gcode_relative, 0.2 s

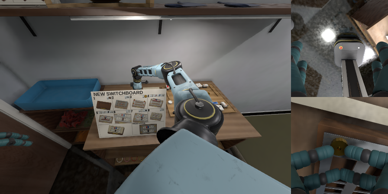R 512 -515 43, 5 6 -100, -79 61 -1, 13, tips 18 -15 107, 19 14 106, -19 6 103, -19 -5 103. L 523 143 271, 0 0 -100, 0 -100 0, 112, tips 19 66 131, 19 -66 131, -19 -66 131, -19 66 131. Base. Head -54 46. Camera 100 -65 627, 40 -57 -72, -81 -58 0

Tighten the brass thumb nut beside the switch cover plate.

T1 G91 G1 X0.7 Y-1.2 Z-0.5 A0.1 B0.5 C-5.8 S0.0
T1 M100 (thumb) 0.0 1.1 -0.6
T1 M100 (index) 0.0 -1.5 -1.8
T1 M100 (middle) 0.0 -1.4 -1.3
T1 M100 (ring) 0.0 1.5 -1.3
